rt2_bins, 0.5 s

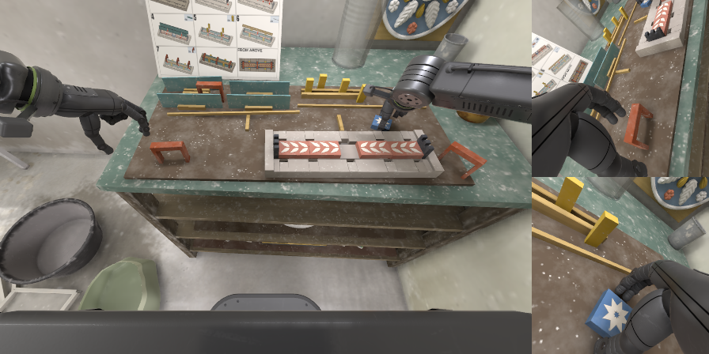R 584 -316 768, 0 -1 -100, 88 -47 0, 55, tips 12 5 105, 20 73 105, 6 73 106, -8 34 55, -18 33 50. L 412 260 880, 0 0 -100, -71 70 0, 56, tips 13 -5 105, 20 -73 105, 5 -73 105, -8 -34 56, -18 -33 50. Base. Head 0 56. Camera 124 0 1183, 56 0 -83, 0 -100 0

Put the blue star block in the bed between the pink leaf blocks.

0 128 128 128 128 128 128 123 128 133 128 128 121 128 128 121 128 128 128 128 128 128 128 128 128 128 128 128 128 79 128 128 128 128 128 128 128 128 128 128 128 128 128 128 128 128 128 128 128 128
